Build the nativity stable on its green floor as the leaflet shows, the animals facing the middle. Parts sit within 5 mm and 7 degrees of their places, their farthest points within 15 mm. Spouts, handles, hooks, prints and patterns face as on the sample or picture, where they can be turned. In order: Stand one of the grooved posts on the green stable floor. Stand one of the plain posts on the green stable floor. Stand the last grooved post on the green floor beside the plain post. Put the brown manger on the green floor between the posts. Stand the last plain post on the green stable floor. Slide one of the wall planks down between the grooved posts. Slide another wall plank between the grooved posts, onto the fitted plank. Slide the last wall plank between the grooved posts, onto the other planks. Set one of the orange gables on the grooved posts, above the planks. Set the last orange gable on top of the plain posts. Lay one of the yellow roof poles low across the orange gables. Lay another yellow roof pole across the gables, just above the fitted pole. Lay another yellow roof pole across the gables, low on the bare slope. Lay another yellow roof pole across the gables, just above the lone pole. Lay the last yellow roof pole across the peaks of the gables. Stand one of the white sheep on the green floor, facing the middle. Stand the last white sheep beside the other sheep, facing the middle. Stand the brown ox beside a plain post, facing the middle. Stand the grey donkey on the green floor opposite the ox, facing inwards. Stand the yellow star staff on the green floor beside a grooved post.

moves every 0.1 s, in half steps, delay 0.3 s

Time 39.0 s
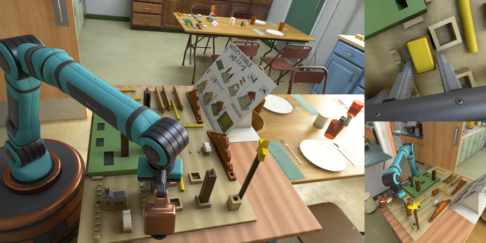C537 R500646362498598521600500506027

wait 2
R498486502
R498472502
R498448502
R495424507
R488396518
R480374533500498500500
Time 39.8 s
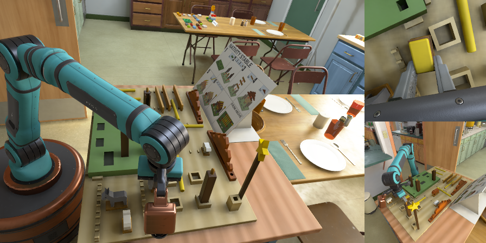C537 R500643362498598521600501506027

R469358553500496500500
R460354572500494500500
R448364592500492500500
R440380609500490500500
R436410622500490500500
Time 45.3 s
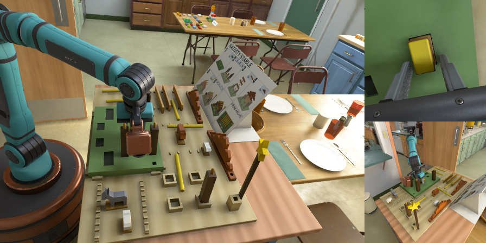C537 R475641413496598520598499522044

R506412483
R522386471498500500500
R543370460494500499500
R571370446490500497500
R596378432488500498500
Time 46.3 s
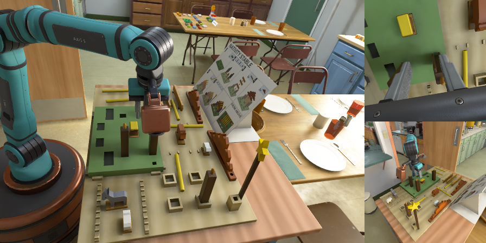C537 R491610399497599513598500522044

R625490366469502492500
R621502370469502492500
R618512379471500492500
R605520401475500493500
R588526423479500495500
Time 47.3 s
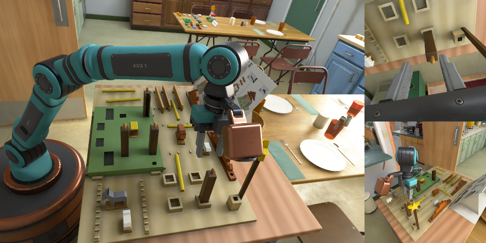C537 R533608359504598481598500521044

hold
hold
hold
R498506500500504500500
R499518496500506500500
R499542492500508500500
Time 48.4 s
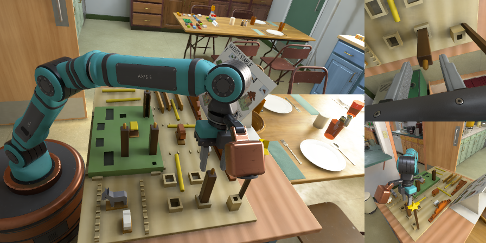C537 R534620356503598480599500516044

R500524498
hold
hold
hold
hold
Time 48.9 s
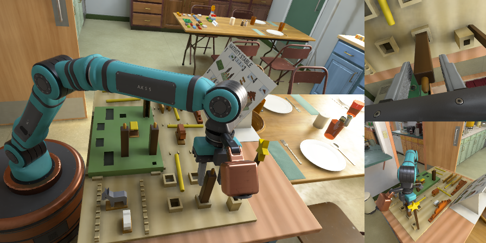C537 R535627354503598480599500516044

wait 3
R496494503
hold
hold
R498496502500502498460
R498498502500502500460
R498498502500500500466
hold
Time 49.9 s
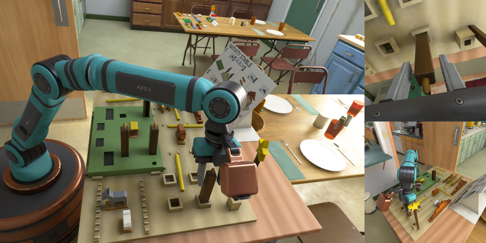C537 R535627354504598480599500516024

hold
hold
R498484502
R499470504
R497446505
R495428509
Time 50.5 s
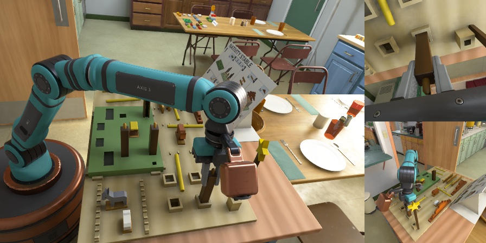C537 R535627354503598480599500516023

R490414528
R479410551
R462412588498500500500
R442418617
R423428640498498500500
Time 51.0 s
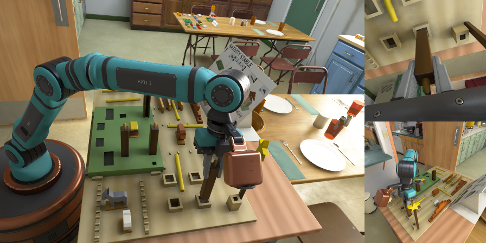C537 R534615357503598480599500516023

R410440650
R400454651502496500500
R394466650
R387476649502496500500
R381484646
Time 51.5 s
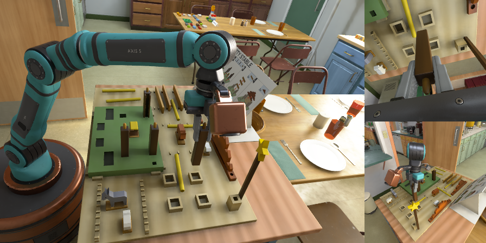C537 R521602381503598479599500517023

R376492642
R372500639502498500500
R367510634502496500500
R365520630
R362530622
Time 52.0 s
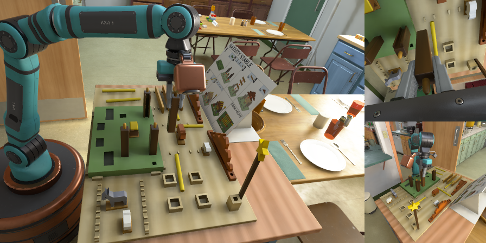C537 R500600408504598479598500519023

R361540616
R365550604502498500500
R377556590
R400560566
R425560545500498502500
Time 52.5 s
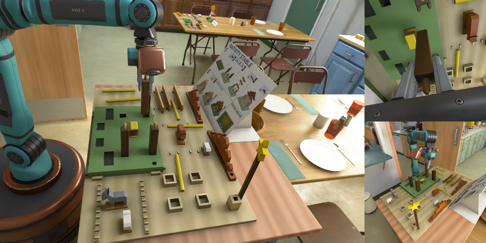C537 R475606431505598480598499520023

R453552525
R475540510
R488524502
hold
hold
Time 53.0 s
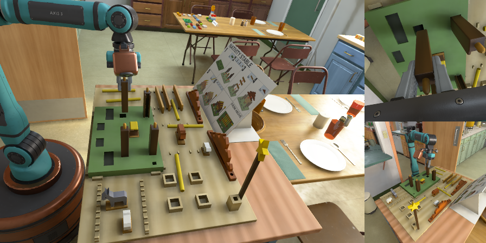C537 R461616440505598480598500521023

R498500500
hold
hold
hold
hold
R498498498
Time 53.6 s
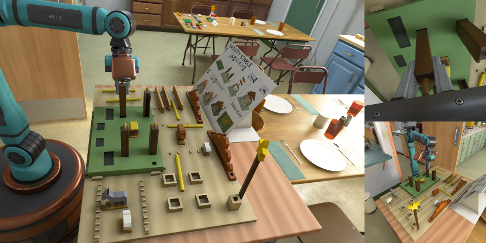C537 R461618440504598480598500522023

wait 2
R497502496
R497504496
R497508496
R498514498
R498524500
R498534500
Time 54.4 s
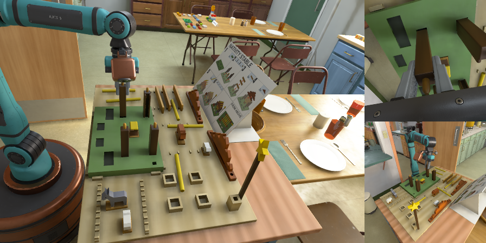C537 R461619440504598480598500522023

R498540498
R498540498
R498536498
R498530498
hold
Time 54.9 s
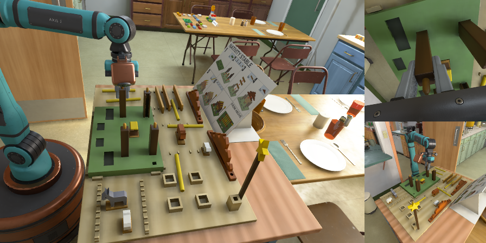C537 R460624440505598480598500522023

hold
R500508498
R500498498
R500496498
hold
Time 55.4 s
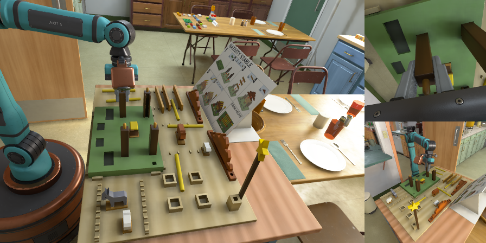C537 R460626440505598480598500522024

hold
hold
R498496500500500498513
hold
hold
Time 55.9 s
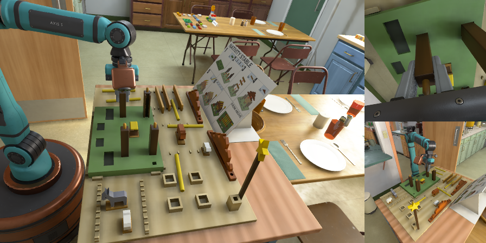C537 R460626440504598481598500522023

hold
R498498500
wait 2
R496486503
R497472505
R495444511
R494422515
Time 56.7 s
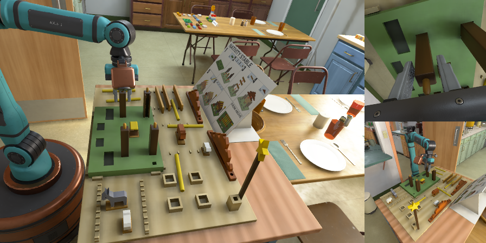C537 R460626440505598480598500522036

R495408519
R495410521
R504428526
R513450535502500502500
R533484552506500501500
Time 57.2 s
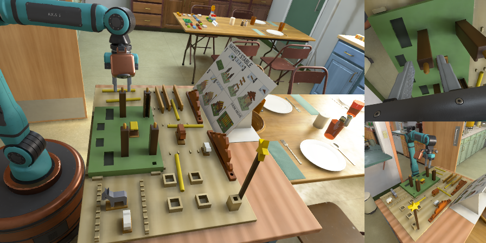C537 R460613442505598480598499522036

R554514569510498503500
R575548587515498504500
R588574595517498504500
R595592600519498505500
R597602600519498503500
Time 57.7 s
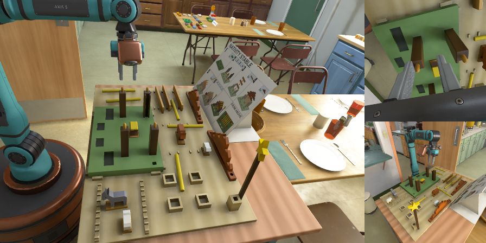C537 R467610452504599484598500522036

R594602598519498503500
R592598592517498504500
R578586580514498502500
R564574566
R543556545
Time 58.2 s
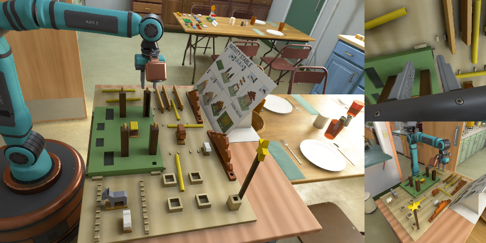C537 R485628470501600495597500523036

R524540525504500499500
R510524511
hold
hold
hold
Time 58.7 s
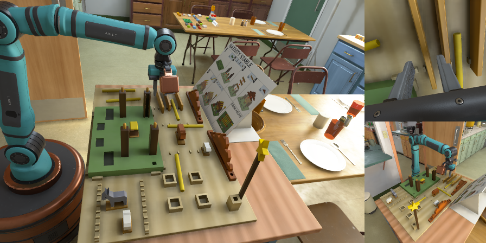C537 R494639479500600500597500524036

hold
R498498500500500500494
hold
hold
hold
hold
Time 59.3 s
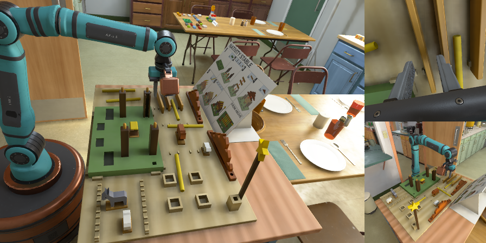C537 R494640479500600500597500524030

hold
R498504500
R498512500502498500500
R498524500
R498534500
R498532500
R498526500
R498516500
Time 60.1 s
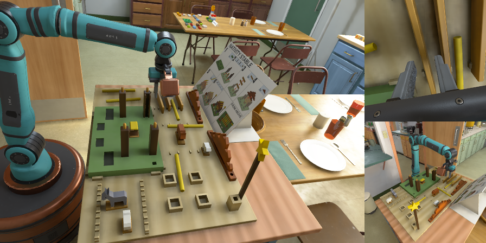C537 R494643479500600501597500525030

hold
hold
hold
hold
R498498498500500500470
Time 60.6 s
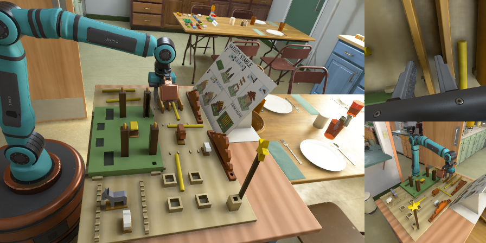C537 R494647479500600501597500525030

hold
hold
hold
hold
hold
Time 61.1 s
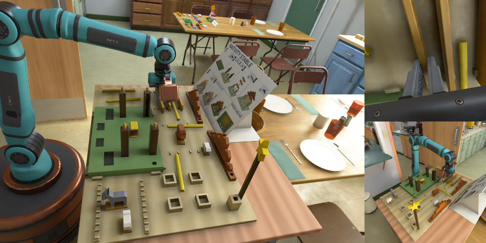C537 R494647479500600501597500525009

R498484500
R498468498
R499440494
R500416486
R502392459
R502378429
R503374395500502500500
R502376370
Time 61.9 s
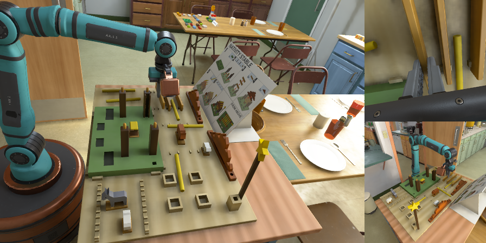C537 R494634477500600501597500525009

R500382355
R495390345498502500500
R487404336498504500500
R481420331
R475446332
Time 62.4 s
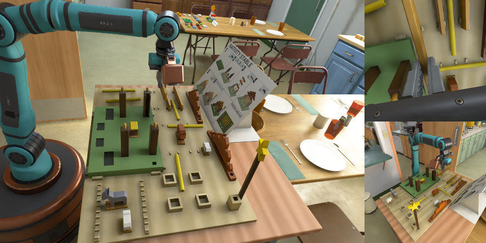C537 R495614455500600501597500524009

R470472341500502500500
R469504367
R474528399498502500500
R481538438
R490538469
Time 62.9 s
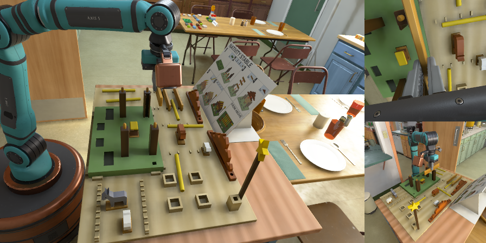C537 R491604425500600502598500522009

R494526489
hold
hold
hold
hold
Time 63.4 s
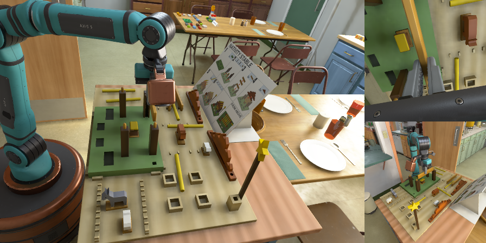C537 R489611417500600500598500522009

R498500502502500500500
R498502502
R498508502
R498514502
R498526502500500498500
R496538503
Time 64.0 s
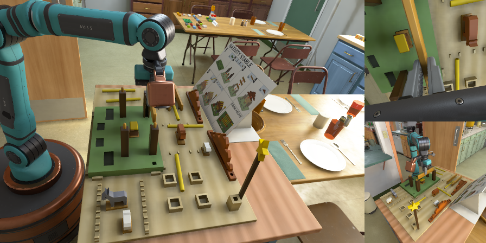C537 R489612417500600501598500522009

R496554503
R498568500
R498582500
R498592500
R498588500
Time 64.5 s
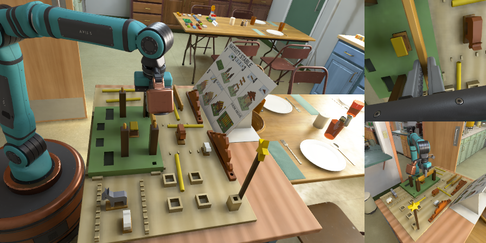C537 R489621417501600501598499522009

R498580502
R498560502
R498544502
R498528500
R498520500
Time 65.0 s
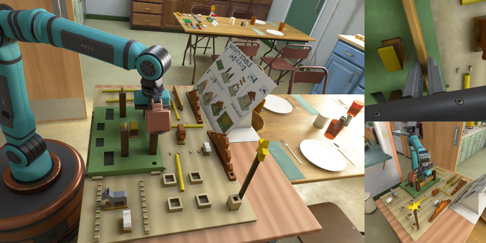C537 R489636417501600501598499522009

hold
hold
hold
hold
R498498502500500500521
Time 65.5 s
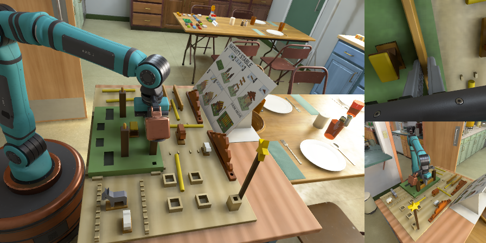C537 R489640417501600501598499522009

hold
hold
hold
hold
hold
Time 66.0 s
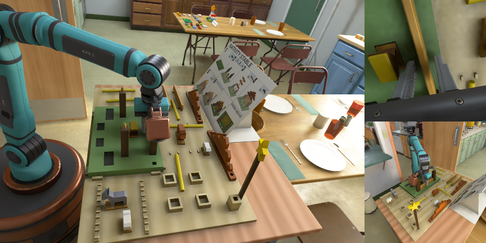C537 R489640417501600501598499522030

R498486500
R498472500
R498452502
R501436510
R510428529
R522430556498500500500
R535442594494500499500
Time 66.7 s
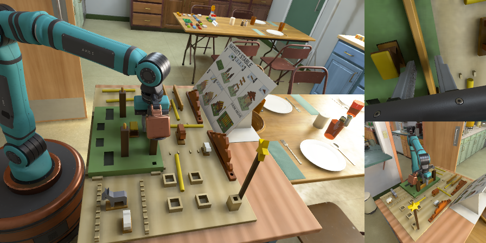C537 R489636417501600501598499521030

R546456627492500499500
R544474653490500497500
R539490666490500497500
R526506674490500497500
R517516677490502497500
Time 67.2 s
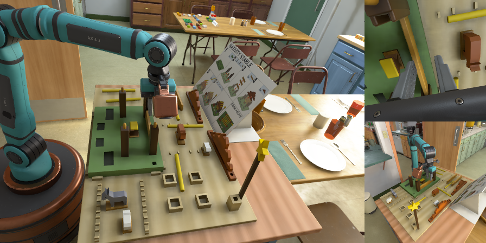C537 R496625433501600497598500521030

R509526679492502497500
R502534675492502497500
R499540670494500499500
R496544658494500499500
R496546634
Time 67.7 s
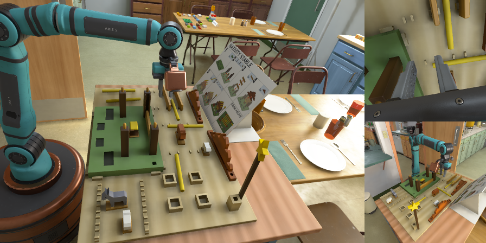C537 R500628466502599490598500520030

R497546605498500498500
R497542569
R497536539
hold
R497512505
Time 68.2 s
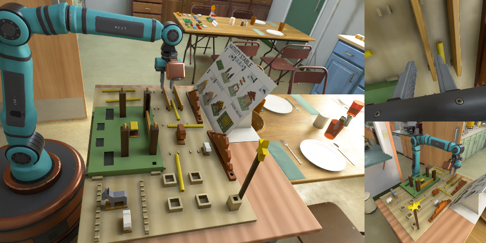C537 R500635490503599486598500521030

hold
R498500498
hold
hold
hold
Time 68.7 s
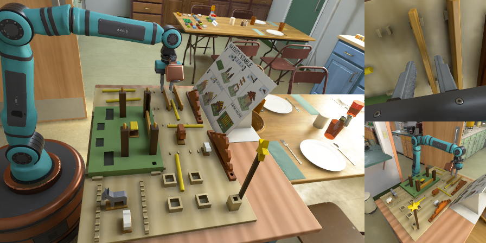C537 R500640493503599486598500521030

hold
hold
R499496496
hold
hold
R498498498
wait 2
R498504500
R498512500500498500500
R498526498
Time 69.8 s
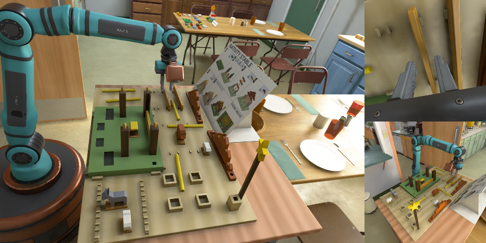C537 R500639493503599487598500521030

R497536496
R497534494
R497528494
hold
hold
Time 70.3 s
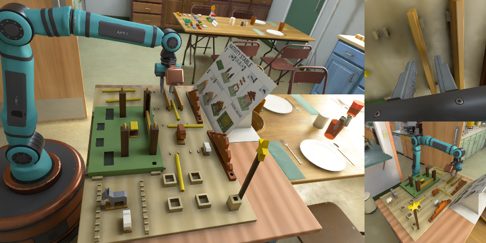C537 R500644493503599487598500521030

hold
hold
hold
R498498498500500500470
hold
hold
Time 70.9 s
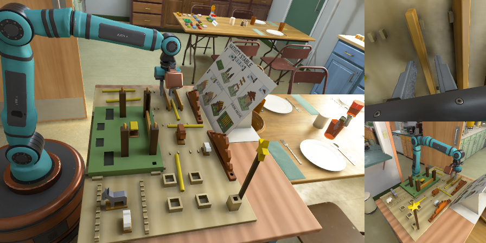C537 R500647492503599487598500521030

hold
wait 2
R498486500
R498472498
R497448496
R496426488
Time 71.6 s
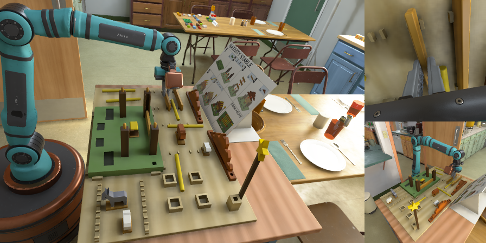C537 R500647492503599486598500521009

R495404464
R493390436
R490384402
R491384378
R489390364
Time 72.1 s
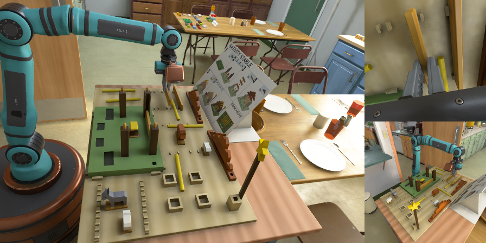C537 R500633489503599487598500521009

R488398354
R483406349
R476414344
R469426339
R463442338
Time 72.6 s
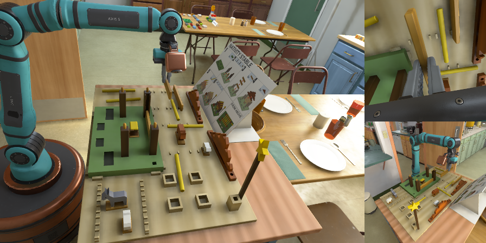C537 R498615467503599487598500521009

R456464345
R454488357
R458512387
R466532416
R479538448
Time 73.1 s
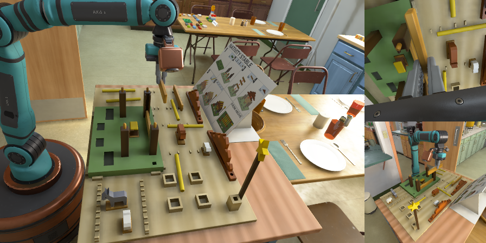C537 R492603438503599487598500521009

R488536471
R494524489
hold
R498504500
hold
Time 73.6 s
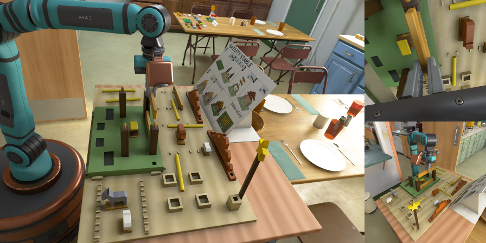C537 R487609424503599487598500521009

hold
hold
hold
hold
R499498504
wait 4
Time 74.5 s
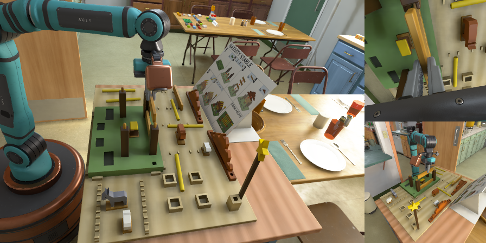C537 R487610424503599487598500521009

R496500501
R496504503
R496510503
R496516503
R496526501
R498538500
R498554500
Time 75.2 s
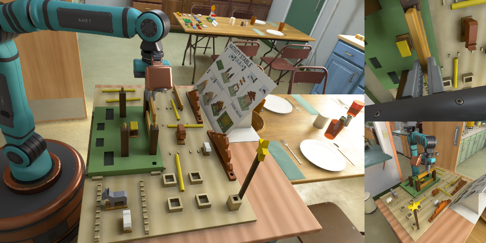C537 R487611424503599487598500521009

R498566500
R496570503
R498566500
R498554500
R498540500
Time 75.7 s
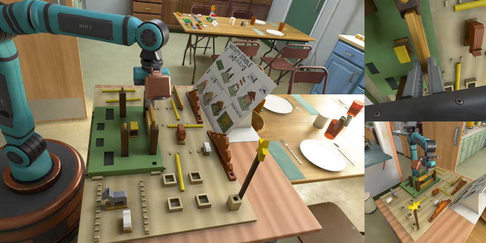C537 R487622424503599487598500521009

R498526500
R496518503
hold
hold
hold
